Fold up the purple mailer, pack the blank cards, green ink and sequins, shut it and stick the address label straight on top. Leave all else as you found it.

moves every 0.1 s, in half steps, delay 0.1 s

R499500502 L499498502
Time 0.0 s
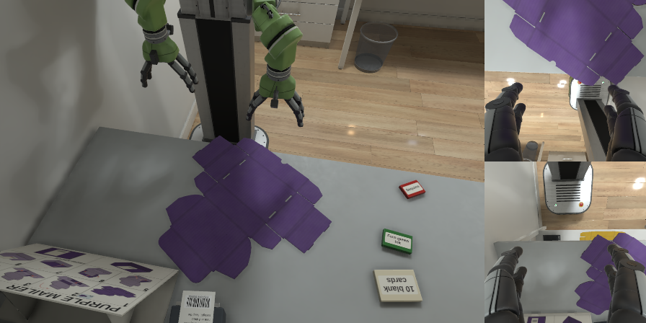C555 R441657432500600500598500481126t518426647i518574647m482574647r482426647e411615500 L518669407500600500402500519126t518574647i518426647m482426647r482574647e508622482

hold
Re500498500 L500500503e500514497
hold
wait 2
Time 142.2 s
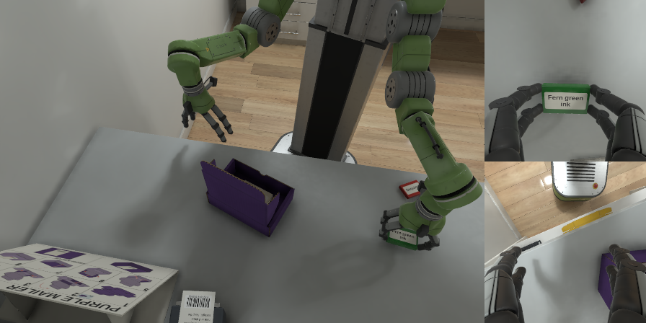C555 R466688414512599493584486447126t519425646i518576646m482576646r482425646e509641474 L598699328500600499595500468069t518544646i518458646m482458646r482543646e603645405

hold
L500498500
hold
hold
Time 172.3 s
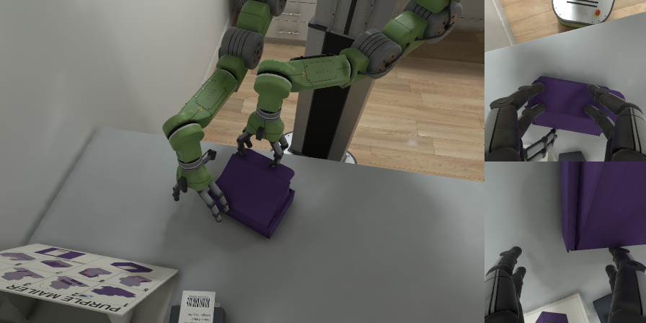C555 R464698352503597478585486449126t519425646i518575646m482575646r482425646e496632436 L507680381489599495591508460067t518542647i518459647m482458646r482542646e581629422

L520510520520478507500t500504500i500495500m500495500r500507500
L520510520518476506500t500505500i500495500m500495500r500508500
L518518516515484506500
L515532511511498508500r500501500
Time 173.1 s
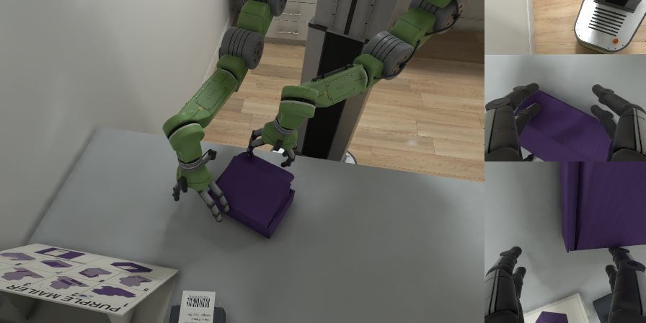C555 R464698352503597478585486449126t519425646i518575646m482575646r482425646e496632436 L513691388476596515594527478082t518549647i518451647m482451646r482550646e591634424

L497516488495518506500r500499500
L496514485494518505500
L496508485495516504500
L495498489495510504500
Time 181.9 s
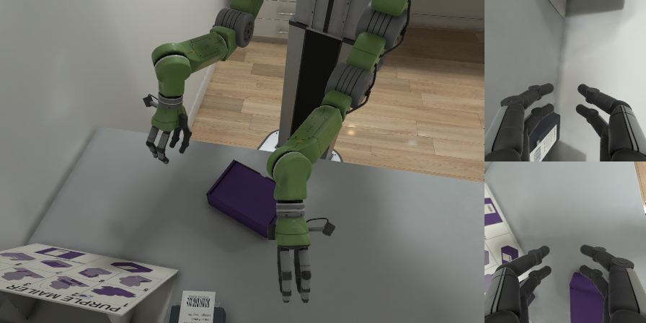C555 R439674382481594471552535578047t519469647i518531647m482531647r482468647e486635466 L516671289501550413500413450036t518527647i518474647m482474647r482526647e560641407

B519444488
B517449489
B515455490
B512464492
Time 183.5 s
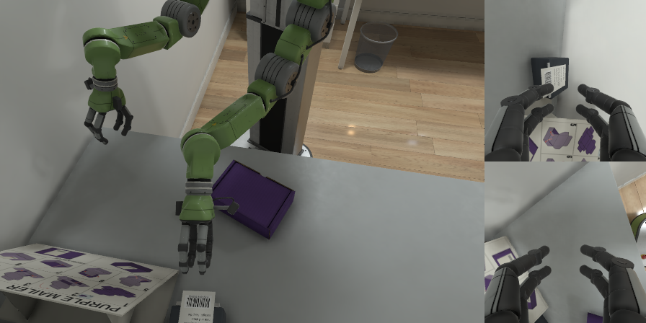C555 R398674399480594472556534575047t519469647i518531647m482531647r482468647e449635481 L470671302496550413497413450036t518527647i518474647m482474647r482526647e520641417

L498584493502500501500t500497500i500502500m500502500r500498500
L496582475t500494498i500508498m500508498r500492498
L496558455t500498500i500502500m500502500r500498500
L497540453
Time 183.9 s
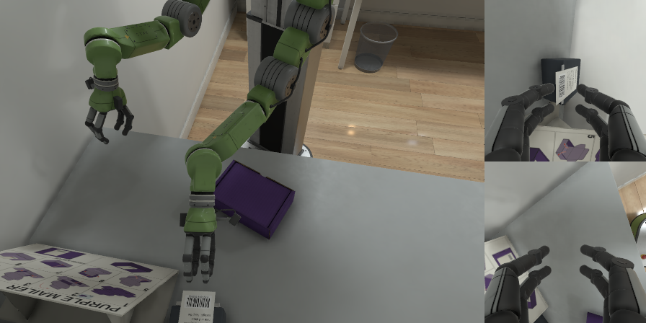C555 R398674399479594472556535575047t519469647i518531647m482531647r482468647e449635480 L470685299496550414498414450031t518524646i518477646m482476646r482524646e518642414

L499524464
L503510482
L502500497
Li500499500
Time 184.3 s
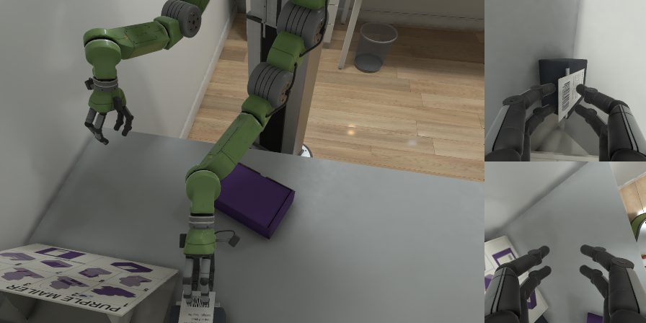C555 R398674398479594472556534575047t519469647i518531647m482531647r482468647e449635481 L469691290496550414498414450031t518524647i518477646m482476647r482523647e514639406

Lt500497500i500502500m500503500r500497500
Lt500495500i500505500m500505500r500495500
Lt500495500m500505500r500495500
Lt500495500i500505500m500505500r500495500
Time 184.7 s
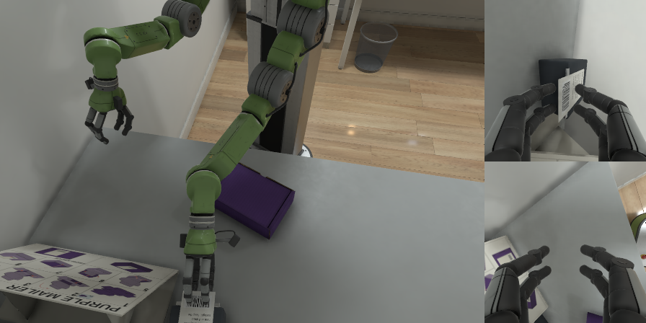C555 R398674399479594472556534575047t519469647i518531647m482531647r482468647e449635481 L469691290496550414498414450027t518521647i518478646m482479647r482521647e514639406

Lt500495500i500505500m500505500r500495500
Lt500495500i500505500m500505500r500495500
Lt500495500i500505500m500505500r500495500
Lt500495500i500505500m500505500r500495500
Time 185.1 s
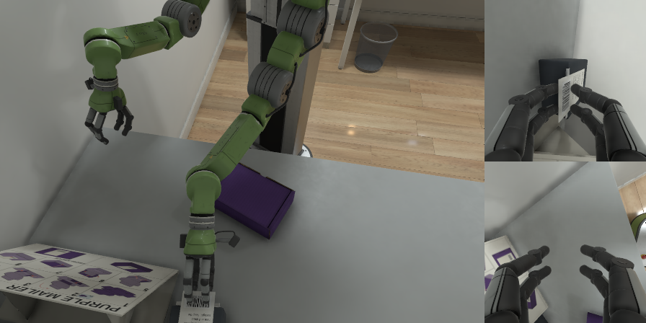C555 R398674399479594472556534575047t519469647i518531647m482531647r482468647e449635481 L469691290496550414498414450014t518515647i518484646m482485647r482515647e514639406

Lt500495500i500505500m500505500r500495500
Lt500495500i500505500m500505500r500495500
Lt500495500i500505500m500505500r500495500
Lt500496500i500505500m500505500r500495500
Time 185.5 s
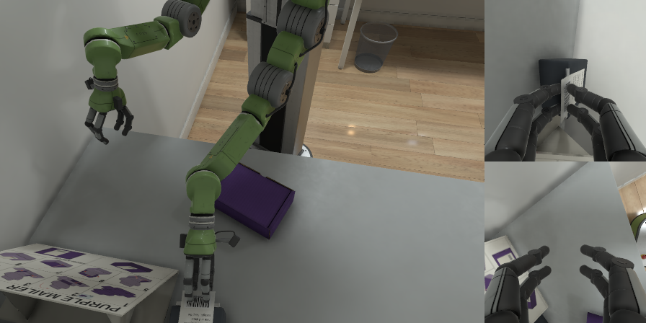C555 R398674399479594472556534575047t519469647i518531647m482531647r482468647e449635481 L469691290496550414498414450002t518508647i518490647m482490647r482510647e514639406

Lt500495498i500507497m500507497r500493497
Lt500484491i500522487m500523487r500478487
Lt500475483i500535475m500535475r500466475
Lt500472481i500537473m500537472r500463472
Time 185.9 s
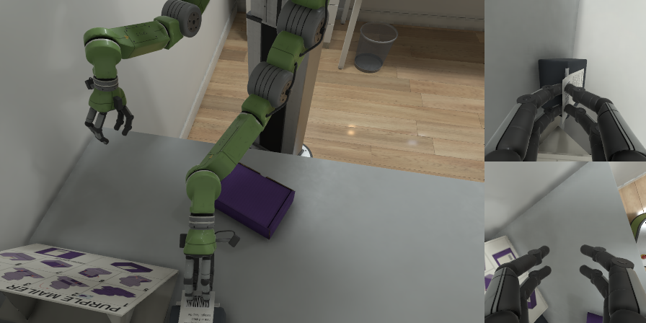C555 R398674399479594472556534575047t519469647i518531647m482531647r482468647e449635481 L469691290496550414498413450000t518506647i518493646m482494646r482506646e514639406

Lr500464474
Lt500474483
Lr500465475
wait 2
R496500502501502498500 L502486514
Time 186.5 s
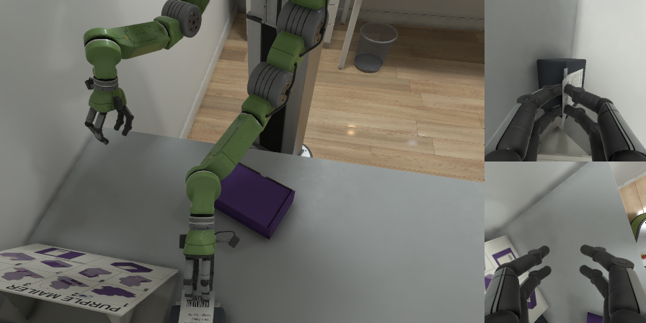C555 R398674398479594472556534575047t519469647i518531647m482531647r482468647e449635481 L469691290496550413498413450000t518504645i518494645m482495645r482505645e514638406

R492500501501504498500t500503500i500497500m500497500r500503500 L502470524
R490498500501506498500t500504499i500495499m500495499r500505499 L502462528
R490498503501506498500t500510498i500485497m500485497r500515497 L502458524
R490500500501506498500t500503499i500496499m500496499r500504499 L503458522
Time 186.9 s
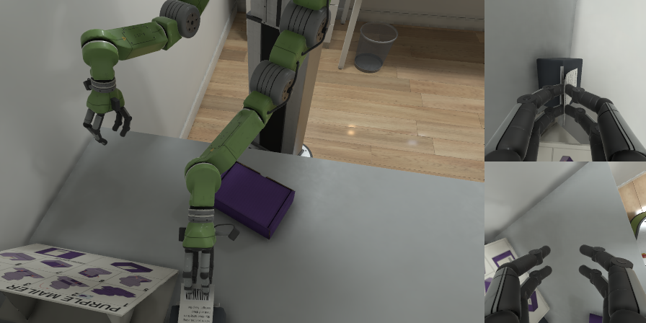C555 R396675398480594474559533574042t519471647i518529646m482529646r482471647e448635479 L469686293496550414498414450000t518504645i518494645m482495645r482505645e516640410

R490500497501506498500t500500501i500500501m500501501r500500501 L502460528
R491500499501506498500t500499502m500504502r500497502 L502462551
R492502501501506498500t500500501 L504464575
R492500501501506498500 L505464591
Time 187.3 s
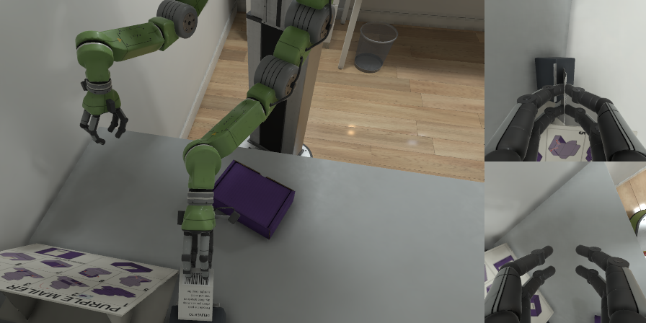C555 R394675398480595476563531572035t519474647i518525646m482525646r482475646e446634477 L469677301496550414498414450000t518504645i518494645m482495645r482505645e519641417

R492500501503504500500t500504500i500498500m500497500r500503500 L501470597497502500500
R490498500503504500500t500504499i500496499m500495499r500505499 L486480597497508500500
R490500500501506498500t500510497i500486496m500486496r500514496 L470488592497514500500
R491502499502506497500t500502500i500498500m500498500r500502500 L453494585497522500500
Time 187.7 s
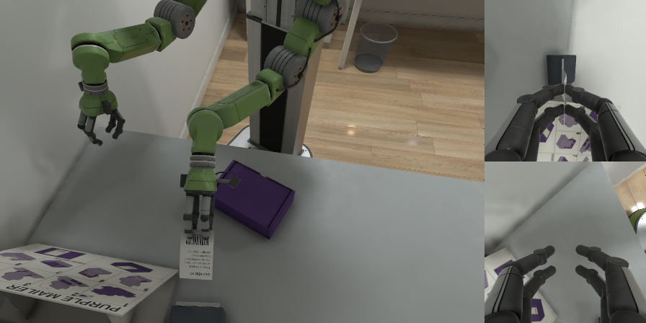C555 R392675398480596479566529569028t519479646i518522646m482522646r482478646e444632475 L467671324492549413496413451000t518504645i518495645m482495645r482505645e528645434

R490500497502506497500t500506499i500492498m500492498r500508498 L441502578496528502500
R490500500501506498500t500499501i500503502m500502502r500498502 L434504576495530504500
R492500501501506498500t500503499i500496499m500495499r500505499 L436504577495530504500
R490500500501506498500t500498501i500502502m500503502r500497502 L436504577496530502500
